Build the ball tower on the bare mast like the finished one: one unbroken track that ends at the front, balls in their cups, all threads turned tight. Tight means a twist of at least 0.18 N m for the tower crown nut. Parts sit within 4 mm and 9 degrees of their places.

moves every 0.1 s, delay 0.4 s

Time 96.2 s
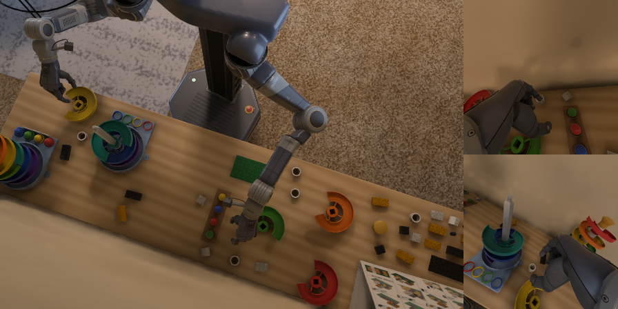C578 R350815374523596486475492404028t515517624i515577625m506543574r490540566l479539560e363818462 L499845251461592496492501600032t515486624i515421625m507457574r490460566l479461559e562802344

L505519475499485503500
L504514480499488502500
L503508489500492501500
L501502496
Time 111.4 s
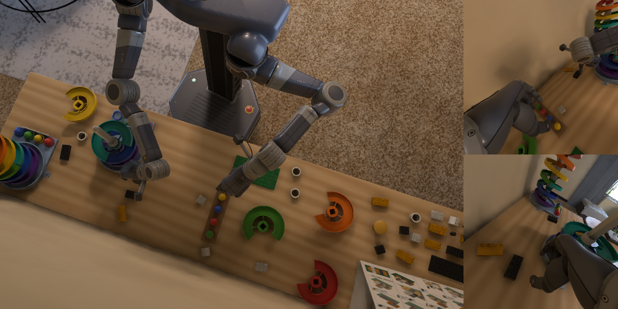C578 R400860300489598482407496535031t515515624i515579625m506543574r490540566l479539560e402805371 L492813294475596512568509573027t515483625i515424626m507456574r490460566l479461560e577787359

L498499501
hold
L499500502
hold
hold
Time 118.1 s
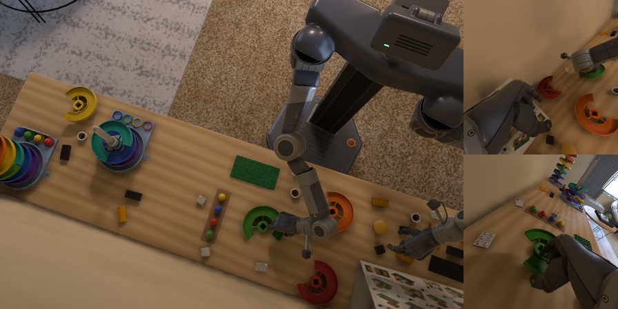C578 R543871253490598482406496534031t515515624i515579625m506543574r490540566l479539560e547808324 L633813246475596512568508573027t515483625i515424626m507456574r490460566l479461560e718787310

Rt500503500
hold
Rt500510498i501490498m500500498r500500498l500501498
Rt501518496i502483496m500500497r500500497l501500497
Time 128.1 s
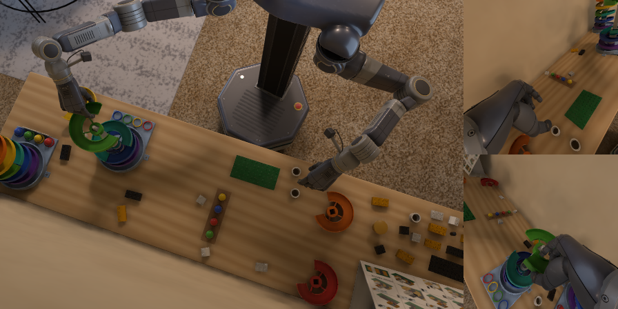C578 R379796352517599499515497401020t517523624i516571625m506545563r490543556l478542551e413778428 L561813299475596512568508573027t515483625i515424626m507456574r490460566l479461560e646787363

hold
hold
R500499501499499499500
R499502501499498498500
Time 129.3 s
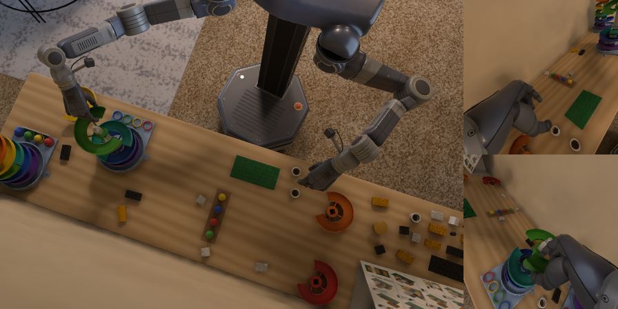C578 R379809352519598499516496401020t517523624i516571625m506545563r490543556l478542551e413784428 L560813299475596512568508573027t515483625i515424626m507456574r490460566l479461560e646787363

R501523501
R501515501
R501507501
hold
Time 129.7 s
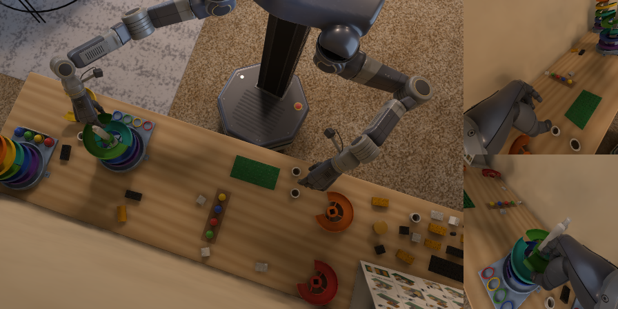C578 R379827352519598499516496401020t517523624i516571625m506545563r490543556l478542551e415793430 L560813299475596512568508573027t515483625i515424626m507456574r490460566l479461560e646787363

hold
Rt500514497i501484496
R500499501t500505499i500495499
Rt500499500i500501500
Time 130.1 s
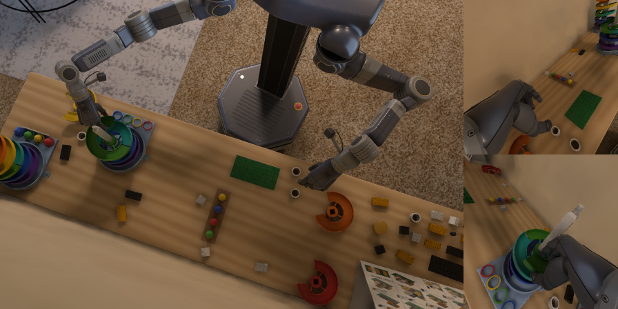C578 R379833352519598499516496401020t517523624i516571625m506545563r490543556l478542551e417797430 L560813299475596512568508573027t515483625i515424626m507456574r490460566l479461560e646787363

Rt500498500i501502500
Rt500497500i501503500
Rt500497500i500503500
Ri500503500
Rt499498500m500499505r500499502l500499501
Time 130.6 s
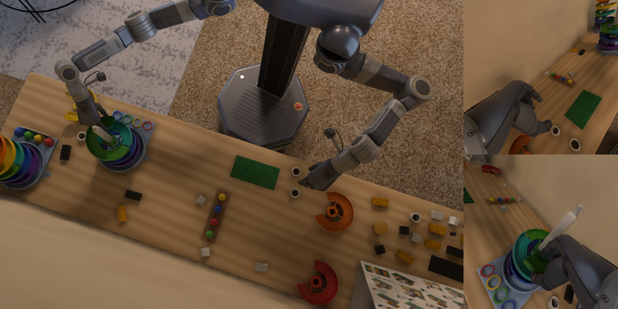C578 R379833352518598499516496401022t517522624i515572625m506545563r490543556l478542551e417797430 L561813299475596512568508573027t515483625i515424626m507456574r490460566l479461560e646787363

R501499502500500499500i499501500m500499506r500498506l501498505
Ri499501500m500500506r500499504l500498504
Rm500500506r500499503l501498504
Rm500500505r500498503l500499505
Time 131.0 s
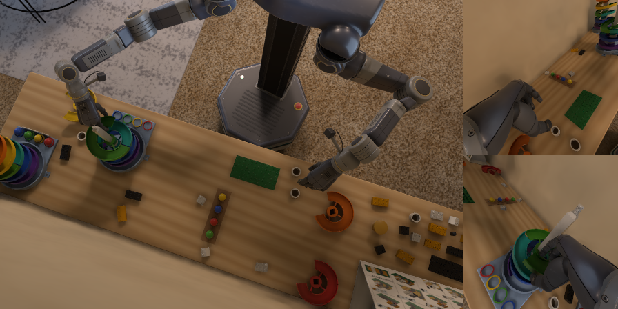C578 R379833352518598499516496401027t517518624i516575626m506545563r490543556l478542551e417797430 L561813299475596512568508573027t515483625i515424626m507456574r490460566l479461560e646787363

Rt499500500m500499504r500498504
R500498501 L503500500500499500500t500503500i500496500
R500491501m500500501r500500502 L514505498501495500500
R500483504m500500501 L526510495501489501500
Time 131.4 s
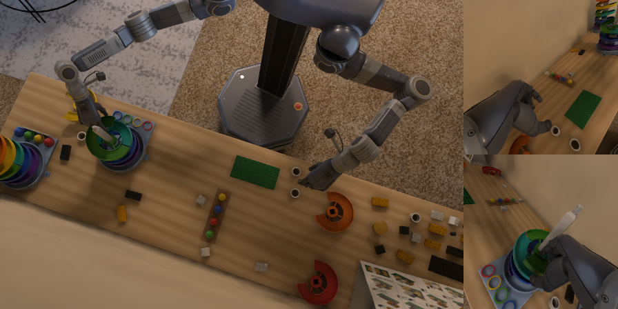C578 R379833352519598499516495401028t516517624i515576625m506544570r490541561l478539555e417797430 L561813299475596512568508573027t515483625i515424626m507456574r490460566l479461560e646787363

R499476515r500501501e496492511 L535514493501485501500
R501474525500501500500r500501501e496495522 L540515492502484501500t500501500e505506526
R512478531499505499500e500509534 L542516492502483501500e504506525
R524484531499508498500 L542516491502483501500e497524522
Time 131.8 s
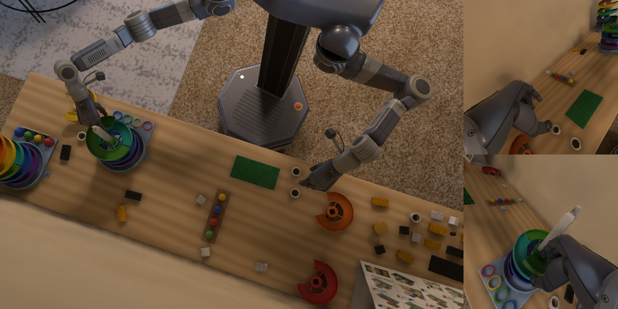C578 R379832352519598499516496401028t515517624i515577625m506544573r490539564l478539559e416796430 L562813299475596512567508574030t515484625i515422626m507456574r490460566l479461560e647788365

R532489527500510498500 L540515491501483501500e481553514
R536491521499511498500 L537515492501484501500e471561507
R540492518499512497500 L538516492502484502500e470551504
R542491519499513497500 L540516491502483502500e474538503
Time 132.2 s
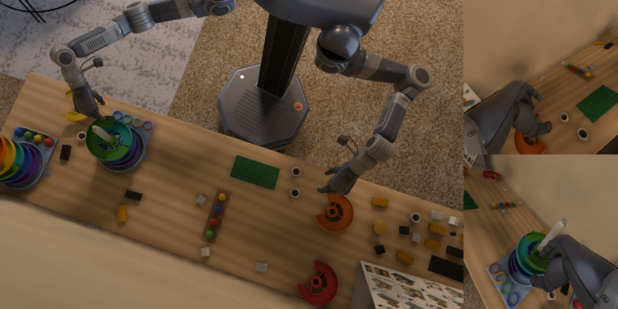C578 R379822359519598498514495401028t515517624i515577625m506544574r490540566l478539559e415796440 L577820295471595508548507587032t515486625i515420626m507456574r490460566l479461560e649792377

R542491519499513497500 L541516491501483501500e476530501
R540492518499512497500 L542516491501483501500e475526497
R533494515499510498500 L542516491501483501500e475523494
R525495511499507498500 L541517491501483502500e476520491
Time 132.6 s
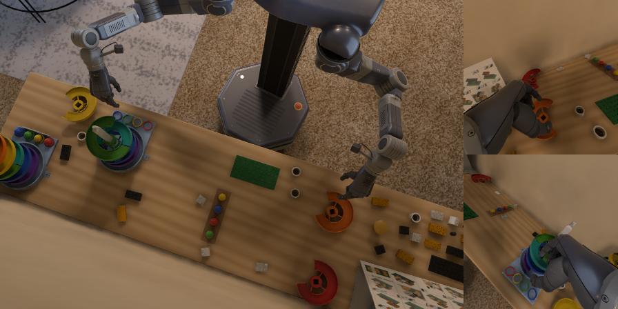C578 R394818370521598493498493400028t515517624i515577625m506544574r490540566l478539559e422807456 L594827290467594503524506597033t515486625i515420626m507456574r490460566l479461560e638815382

R515497506499504499500 L540517491501483502500e478517489
L540516491501483501500e480513487
L541515491500483501500e481509486
L541516491500482502500e485506487
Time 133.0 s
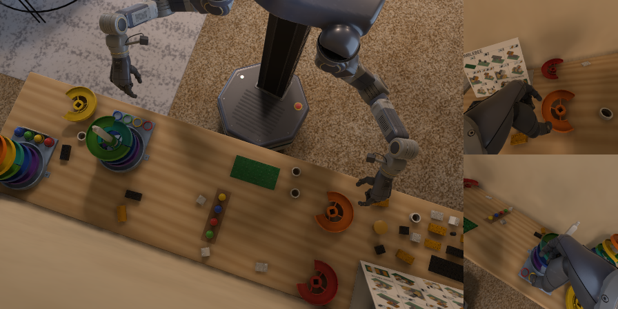C578 R413814379522597486477492403028t515517624i515577625m506544574r490540566l478539559e431816465 L615835285464593494494504600033t515486625i515420626m507456574r490460566l479461560e628827381

L541516491500482502500
L541515491499483501500
L541514491499483501500
L540515491499482502500
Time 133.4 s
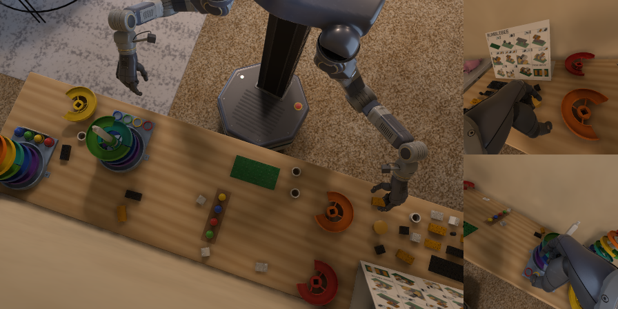C578 R417813380522596485473491404028t515517624i515577625m506544574r490540566l478539559e433818466 L631842281463592488472501596033t515486625i515420626m507456574r490460566l479461560e619833376

L541515491499482502500
L541515491499483501500
L541514490498483501500
L540514490498482501500
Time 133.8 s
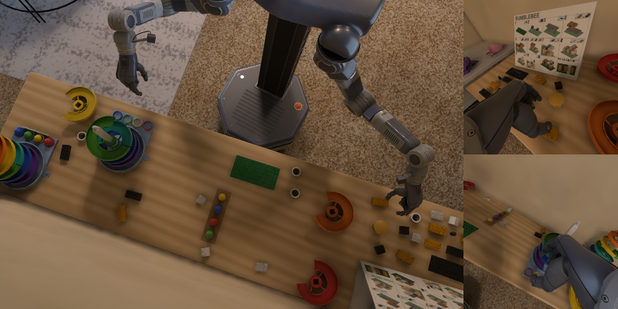C578 R417813380522596485473491404028t515517624i515577625m506544574r490540566l478539559e433818466 L652851276465591477445499583033t515486625i515420626m507456574r490460566l479461560e618832372

L535512492498484501500
L526509494499488500500
L517504496499493500500
L508500498499497500500
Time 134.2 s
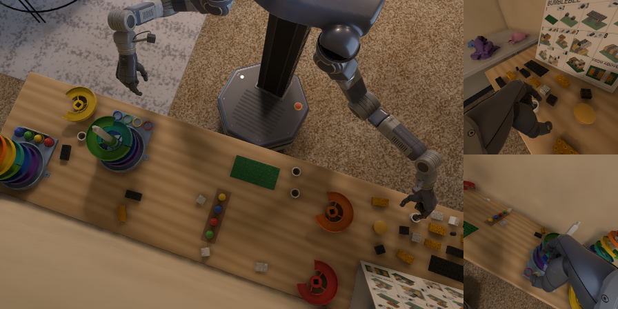C578 R417813380523596485473491404028t515517624i515577625m506544574r490540566l478539559e433818466 L670858272469589468425498566033t515486625i515420626m507456574r490460566l479461560e621828368

L503499500
hold
hold
hold
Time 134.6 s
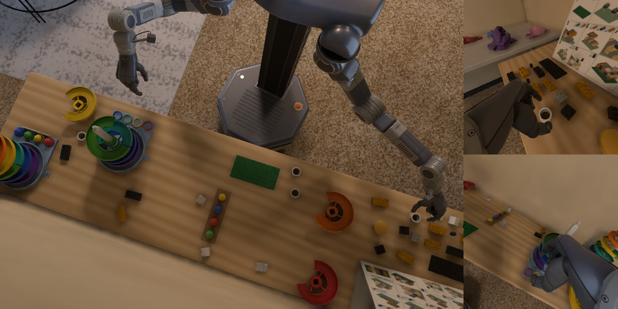C578 R417813380522596485473491404028t515517624i515577625m506544574r490540566l478539559e433818466 L682863268474588461414497551033t515486625i515420626m507456574r490460566l479461560e623824363

hold
hold
R499500502
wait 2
L500513499
L499526498e500500498
L499527498
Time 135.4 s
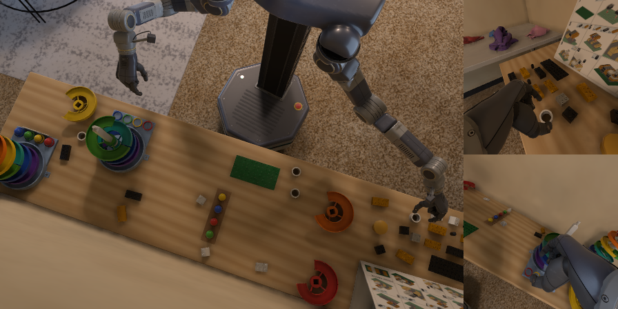C578 R417813380522596485473491404028t515517624i515577625m506544574r490540566l478539559e433818466 L683863268474588461414497551033t515486625i515420626m507456574r490460566l479461560e624824362

L500521500
L500516500
L500512501
L500506501
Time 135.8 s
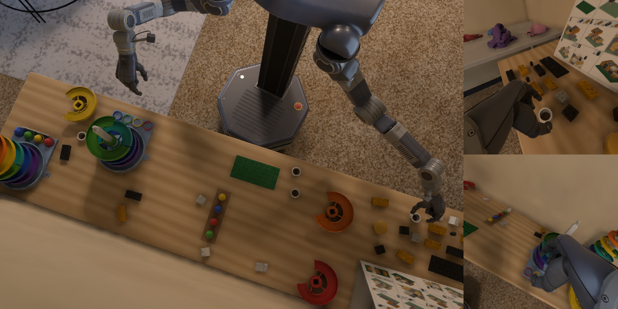C578 R416813380523596485473491404028t515517624i515577625m506544574r490540566l478539559e433818466 L682869268474588461414497551033t515486625i515420626m507456574r490460566l479461560e623824362

hold
hold
hold
hold
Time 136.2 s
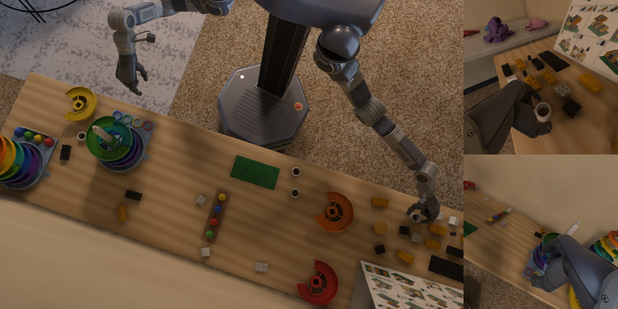C578 R416813380522596485473491404028t515517624i515577625m506544574r490540566l478539559e433818466 L683877267474588461414497551033t515486625i515420626m507456574r490460566l479461560e623823360

hold
L501498500
hold
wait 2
Lt500495500i500505500
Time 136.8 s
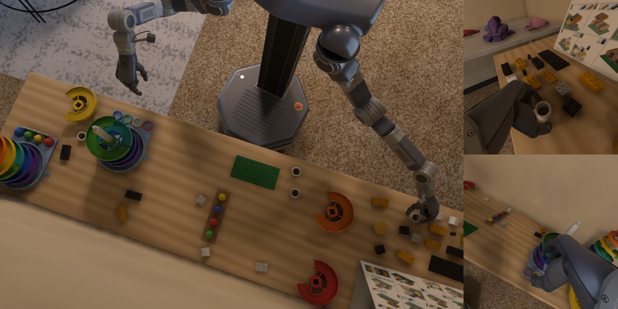C578 R416813380522596485473491404028t515517624i515577625m506544574r490540566l478539559e433818466 L682878267474588461414497551033t515486625i515420626m507456574r490460566l479461560e623823360

hold
Lt500495500i500505500
Lt500496500i500506500
Lt500496500i500506500
Lt500496500i500506500
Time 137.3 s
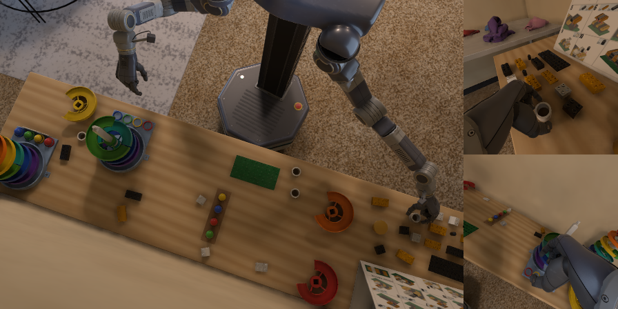C578 R416813380522596485473491404028t515517624i515577625m506544574r490540566l478539559e433818466 L683877267474588461414497551030t515484625i515422626m507456574r490460566l479461560e623823360

Lt500495500i500507500
Lt500497499i500504499
Lt500493498i501508498m500500498r500500498l500499498
Lt501488497i502512496m500500497r500500497l501500497
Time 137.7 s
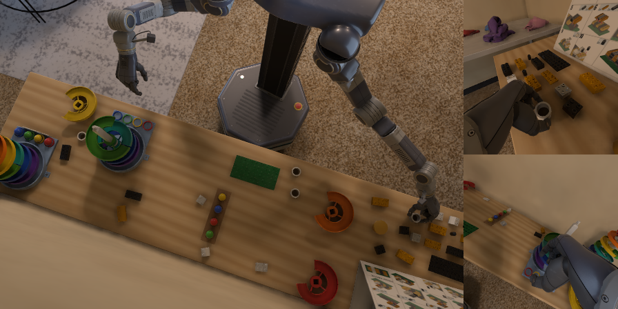C578 R416813380522596485473491404028t515517624i515577625m506544574r490540566l478539559e433818466 L683877267474588461414497551022t515479625i515429626m507456574r490460566l479461560e623823360

L499496499i502511497l501499497
L497488496t500487498i501512498m500500497r500500497l501499497
L492479492i501511498m500500497r500500497
L484472490500502500500m500500497l500500498
L474469493500506500500t501488498i502512497m500500497r500500497l500500498
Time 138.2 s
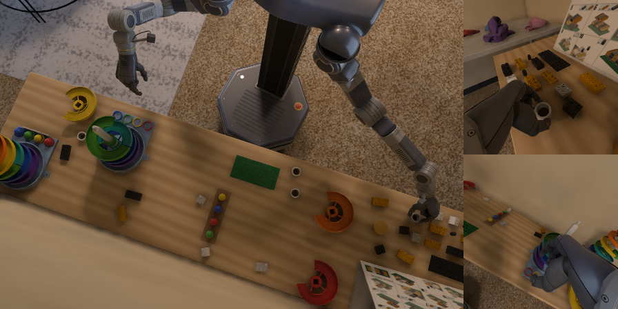C578 R416813380522596485473491404028t515517624i515577625m506544574r490540566l478539559e433818466 L683877267474588461414497551020t515479624i515431625m507456573r490460565l479461558e623823360

L463471499500510500500
L456476505500513500500m500500497r500499497l500499498
L452479508500514500500e490514516
L451482510500515501500m500500497r500499498l500499498
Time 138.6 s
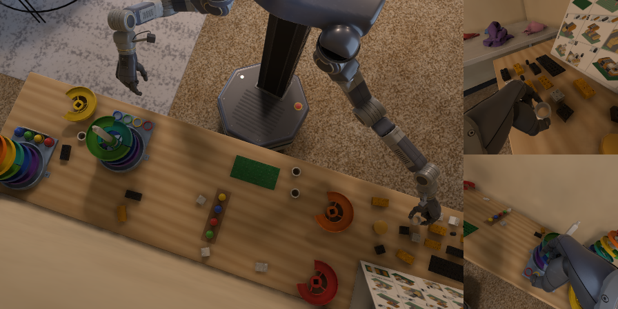C578 R417813380522596485473491404028t515517624i515577625m506544574r490540566l478539559e433818466 L679869264474588461414498551019t515478624i515431626m507456569r490460561l479460555e622824360

L451483510500516501500
L451484510500516501500m500499498r499499498
L450484510500515501500
L450484510500515501500
